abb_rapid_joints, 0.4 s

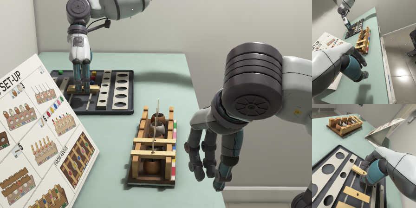R joints 82 46 -86 53 123 -65 -83, 791 -394 62, 1 0 -100, 23 97 0, 16, tips 22 40 153, 34 77 154, 9 75 155. L joints 48 54 -32 92 95 -82 -61, 638 349 141, 0 0 -100, -15 99 0, 20, tips 21 -38 153, 30 -78 155, 6 -78 154. Torso joints 554. Base. Camera 923 974 559, -25 -89 -38, -96 26 2
T_ROB_R: MoveAbsJ [81.5,45.7,-85.8,52.7,123.2,-65.5,-83.3], vmax, fine, tool0;
T_ROB_R: g_MoveTo 15.6;
T_ROB_R: Set_thumb [21.7,39.8,152.8];
T_ROB_R: Set_index [33.6,76.5,154.5];
T_ROB_R: Set_middle [8.8,75.1,154.5];
T_ROB_L: MoveAbsJ [47.7,54.0,-32.4,91.5,94.5,-82.1,-60.6], vmax, fine, tool0;
T_ROB_L: g_MoveTo 19.7;
T_ROB_L: Set_thumb [21.2,-37.9,153.0];
T_ROB_L: Set_index [29.8,-77.7,154.6];
T_ROB_L: Set_middle [5.9,-78.4,154.1];
Set_torso [554.1];
Set_base [0.0,0.0,0.0];

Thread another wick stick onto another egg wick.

T_ROB_R: MoveAbsJ [84.2,49.8,-89.1,70.6,119.8,-57.3,-69.5], vmax, fine, tool0;
T_ROB_R: g_MoveTo 0.9;
T_ROB_R: Set_thumb [22.4,49.6,150.2];
T_ROB_R: Set_index [33.1,72.2,153.3];
T_ROB_R: Set_middle [8.4,69.5,152.5];
T_ROB_L: g_MoveTo 20.2;
T_ROB_L: Set_thumb [21.0,-37.9,153.0];
T_ROB_L: Set_index [29.8,-77.9,154.7];
T_ROB_L: Set_middle [6.0,-78.5,154.1];
